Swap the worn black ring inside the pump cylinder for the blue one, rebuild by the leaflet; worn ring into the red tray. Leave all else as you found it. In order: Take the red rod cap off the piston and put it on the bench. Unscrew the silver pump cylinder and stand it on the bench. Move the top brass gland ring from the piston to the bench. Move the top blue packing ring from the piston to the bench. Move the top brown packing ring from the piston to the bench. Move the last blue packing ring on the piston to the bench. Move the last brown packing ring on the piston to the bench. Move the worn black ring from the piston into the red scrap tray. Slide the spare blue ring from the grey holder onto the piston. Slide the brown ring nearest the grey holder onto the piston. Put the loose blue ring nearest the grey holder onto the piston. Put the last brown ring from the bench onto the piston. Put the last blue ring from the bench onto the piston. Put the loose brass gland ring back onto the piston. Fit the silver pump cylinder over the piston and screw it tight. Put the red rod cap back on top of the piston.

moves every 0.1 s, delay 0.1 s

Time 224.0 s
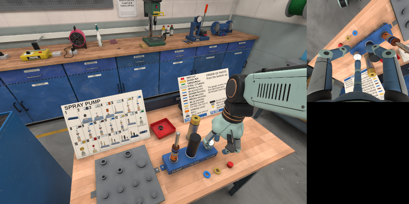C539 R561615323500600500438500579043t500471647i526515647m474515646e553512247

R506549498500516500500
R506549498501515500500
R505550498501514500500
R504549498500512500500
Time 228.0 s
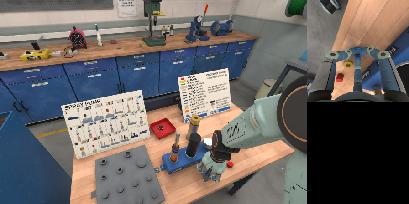C539 R564664322500600500466500594017t500485645i515508645m484509646e558527278

R500498500t500508496i489494494m511494494
R500498500
hold
hold
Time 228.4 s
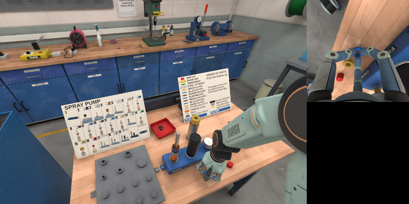C539 R564664322500600500466500594017t500485645i515508645m484509645e557526278

hold
R499494500
R498486500
R497475501
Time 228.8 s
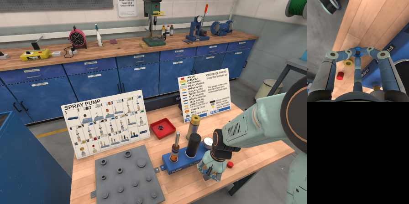C539 R564661322500600500466500594017t500485645i515508645m484509645e557525275

R497464502500498500500
R496456502500496500500
R496452501500495500500
R496450501500494500500
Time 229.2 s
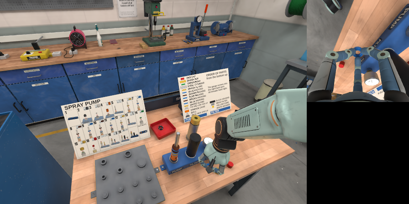C539 R562640323500600501461499592017t500485645i515508645m484509645e555517262

R496450501499494500500
R496450501499494500500
R497451501500494500500
R497452501500494500500
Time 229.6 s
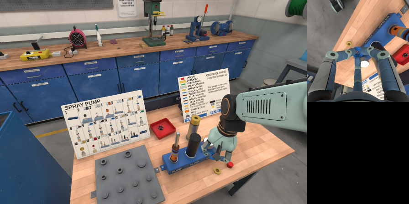C539 R560620323500600501453499588017t500485645i515508645m484509645e554512249

R495452502499494500500
R490453504499493500500
R483455506500492500500
R472464509500490500500
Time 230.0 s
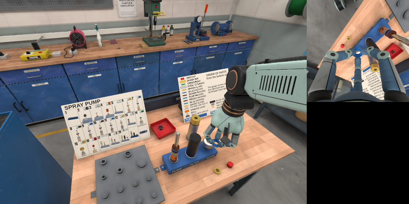C539 R554597325500600501442500582017t500485645i515508645m484509645e553511242

R463475513500489500500
R457485516499489500500
R455494516499490500500
R457499515500490501500
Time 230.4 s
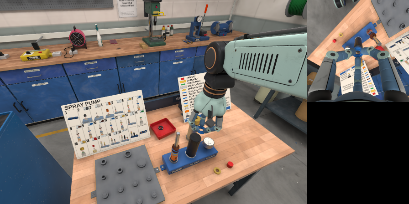C539 R536592332501600499430501571017t500485645i515508645m484509645e552512247

R462501513501491501500
R474501509500494501500
R484501505500497501500
R492500503
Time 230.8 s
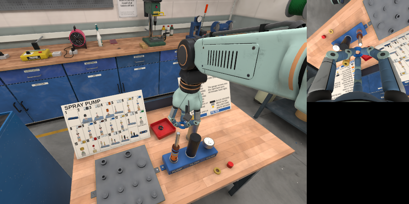C539 R526592335500600500424500565017t500485645i515508645m484509645e549514253

hold
R500500500500499500500
hold
hold
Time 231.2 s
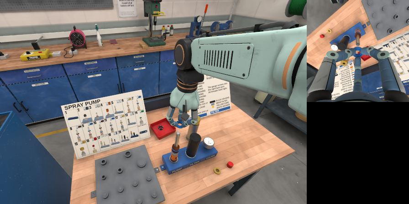C539 R525592335500600500424500565017t500485645i515508645m484509645e549514254

R500506500
R500512499
R500519498
R500522498
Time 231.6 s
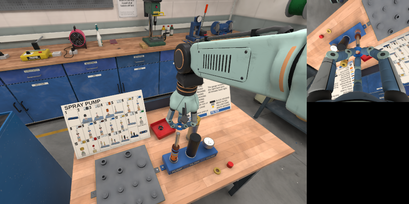C539 R525597335500600500424500565017t500485645i515508645m484509645e549514254

R500519499
R501513500
R501510500
R500509500
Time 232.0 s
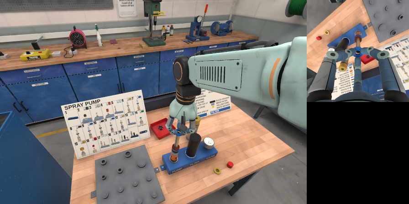C539 R525604335500600500424500565017t500485645i515508645m484509645e548515255

R500509500
R500510500
R500509500
hold
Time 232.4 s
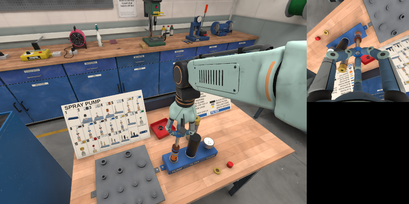C539 R525605335500600500424500565017t500485645i515508645m484509645e548515256

R500505500
hold
R500506500
R500512500
R500520500
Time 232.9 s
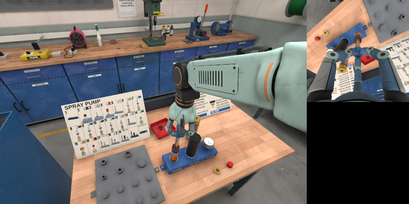C539 R525608335500600500424500565017t500485645i515508645m484509645e548515257

R500529500
R500536500
R500539500
R500538500
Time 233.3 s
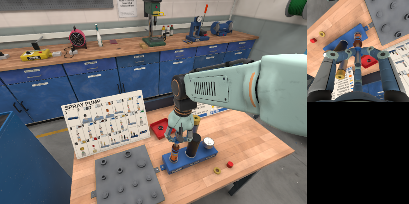C539 R525619335500600500424500565017t500485645i515508645m484509645e547517261

R500534500
R500528500
R500521499
R500518499
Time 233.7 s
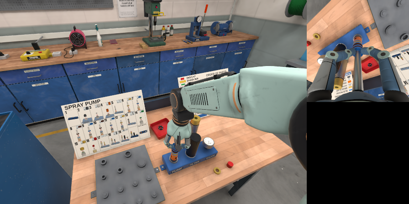C539 R525628335500600501424499565018t500485645i515508645m484509644e546519265

hold
R500514500
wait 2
R500510500
R500507500
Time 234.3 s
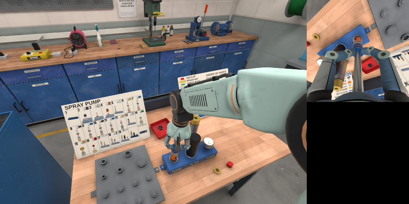C539 R525628335500600500424500565018t500485645i515508645m484509644e546519265

R500504500
R500501500i489494495
Rt500504498i492496497m508496497
R500500500t500495500i501501500m499500500
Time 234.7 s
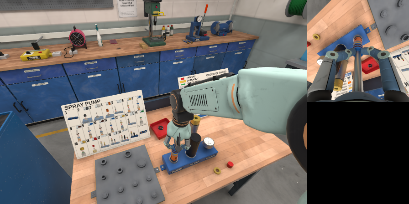C539 R525628335500600500424500565018t500485645i515508645m484509645e546519265

R501493500t500486502i509506502m491505502
R501484500t500485502i511507502m490506502
R500468500
R500456500t500496500i505503500
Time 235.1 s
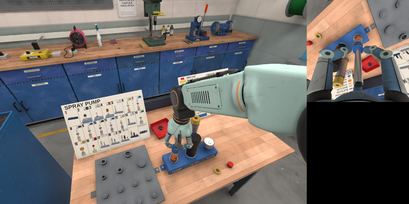C539 R525621335500600500424500565040t500471647i524514647m476514647e547517261

R500449499
R502449499
R511459498
R522473497
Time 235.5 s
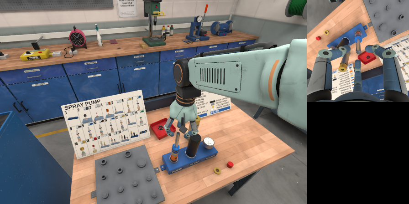C539 R529598334500600500424500565043t500470646i526515646m474515647e549514254

R537486495
R548496493
R553500491
R553501491
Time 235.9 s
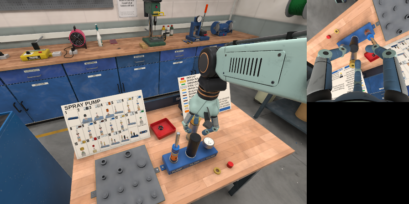C539 R549596331499600500424499565043t500470646i526515646m474515647e552512248

R553505491500502499500
R550512492500504499500
R542525493500507499500
R533538495500511499500
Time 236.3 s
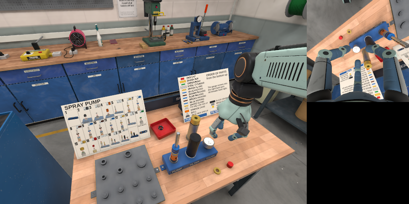C539 R567602328499600500428499569043t500470646i526515646m474515647e554512246

R522547497500514499500
R513551499500516499500
R509553499500517499500
R508554499500516500500
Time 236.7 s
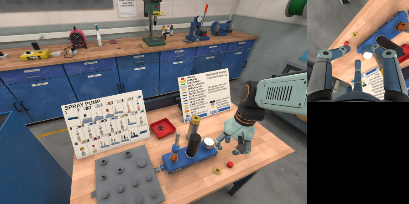C539 R574624327500600500446500584043t500470646i526515646m474515647e556515256

R507552499500515500500
R507552499500514500500
R505550499501510500500
R503548499501506500500
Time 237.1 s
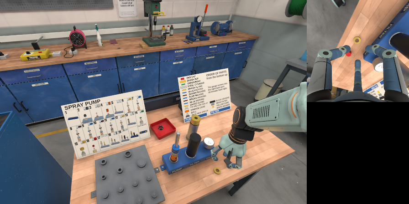C539 R577649326499600500465500594043t500470646i526515646m474515647e560521269

R502535500500503499500
R501521500
R499510500501500500500
R499503499
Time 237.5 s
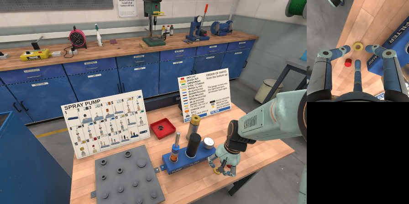C539 R578658326500600500466500594043t500470646i526515646m474515647e562526276

R500501500
hold
R500500500
hold
hold
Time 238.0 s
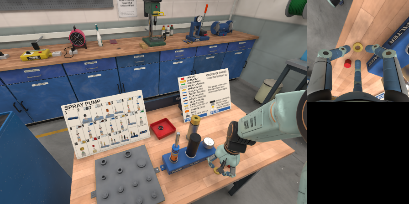C539 R578658326500600500466500594043t500470646i526515646m474515647e562526276

hold
R500504500
R500509500
R500514500
R500516500
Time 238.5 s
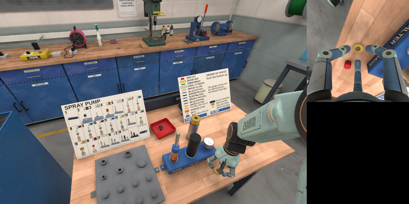C539 R578661326500600500466500594043t500470646i526515646m474515647e563528278

R500514500
R500509500
R500504500
hold
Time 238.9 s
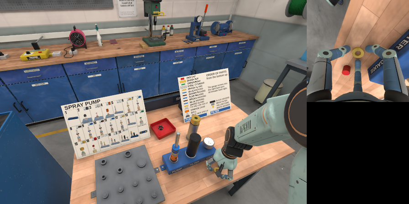C539 R578666326500600500466500594043t500470646i526515646m474515647e563530281

Rt500505500i496498500m505497500
hold
hold
Rt500505500i496498500m505497500
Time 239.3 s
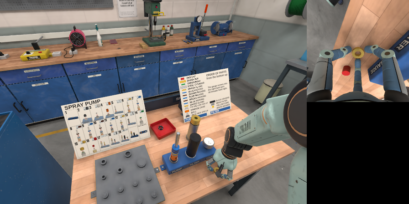C539 R578666326500600500466500594035t500475646i523513646m478513647e563530281

Ri496498500m505497500
Rt500504500i496498500
Rt500505500i496498500m505497500
Rt500502499i498499499m503498498
Rt500504498i494497497m507497497
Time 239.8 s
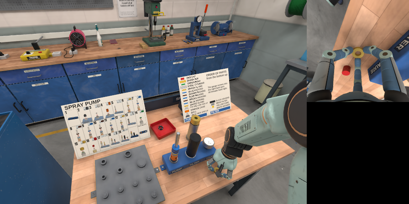C539 R578665326500600500466500594028t500479647i520512647m481511647e563530281

hold
hold
R500499500i495497498
R500497500
R500496500
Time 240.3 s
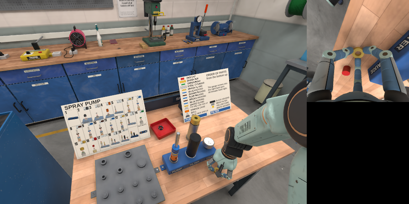C539 R578665326500600500466500594027t500479646i519511646m482511647e563529281

R500496500
R500496500
R500496500
hold
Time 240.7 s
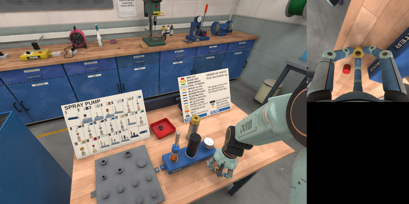C539 R578664326500600500466500594027t500479646i520511646m482511647e563529280

R500499500
hold
hold
R499494500
R498486501
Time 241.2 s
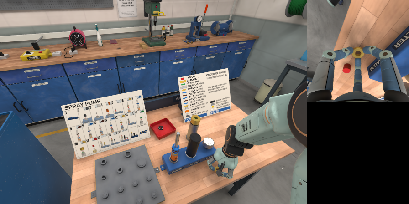C539 R577662326500600500466500594027t500479646i520511646m482511647e563528279

R496475501500499500500
R494464501500498500500
R494456500499497500500
R495452501499495500500
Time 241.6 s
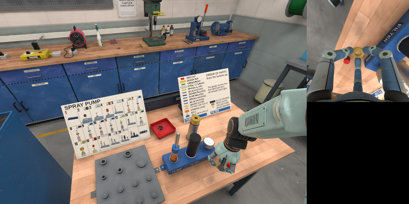C539 R575645326500600500463500593027t500479646i520511646m482511647e560521269

R495452501500494500500m505496498
R495450501500494500500
R495451500499494500500
R495451501499494500500
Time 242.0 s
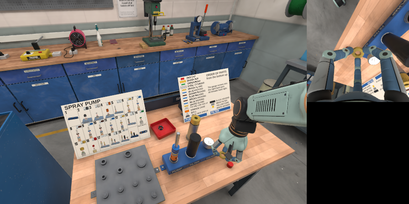C539 R573626327500600500455500589027t500479646i519511646m482510647e556515256

R495450501500494500500
R494451501500494500500
R489453502500494500500
R483456504500493500500
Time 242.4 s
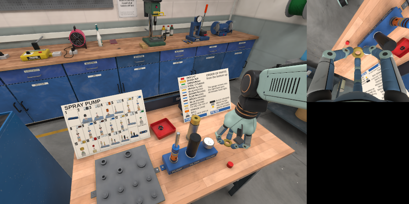C539 R570604327500600500447500585027t500478646i519511646m482510647e554512247

R472463505499491500500
R463472507499491501500
R456484508500491501500
R452493509500491500500
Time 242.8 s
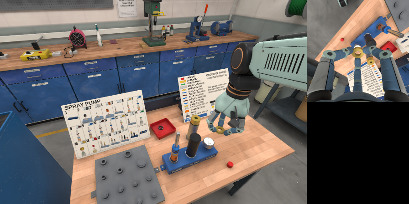C539 R555592330500600500436500577027t500478646i519511646m482510647e553512245

R451498509500492500500
R452500509500492501500
R454501508500492501500
R460501507500493501500
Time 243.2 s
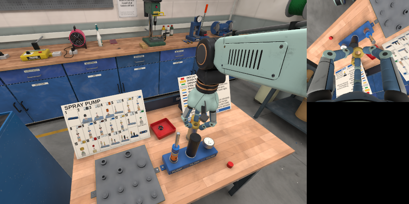C539 R534591334501600500427501568027t500478646i519511646m482510647e551513250

R472500504500496501500i496497498m506498497
R484500503500497501500
R493500501
R497500501
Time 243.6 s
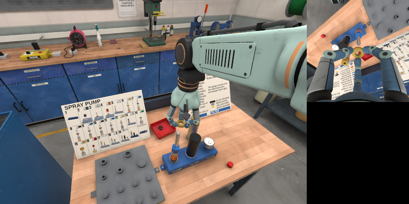C539 R525591335500600500424501565025t500479646i519510646m484510646e549514253

Rt500502499i496498499m503498499
Rt500501500m501499500
Ri499500500m501499500
Rt500502502i498500502m501499502
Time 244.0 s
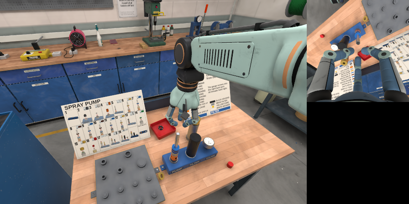C539 R525591335500600500424500565019t500481645i516509645m486508645e549514254

Rt500502501
Rt500503501i498499502m501499502
Rt500505500i496497500m504498500
Rt500505500i495497500m504497500
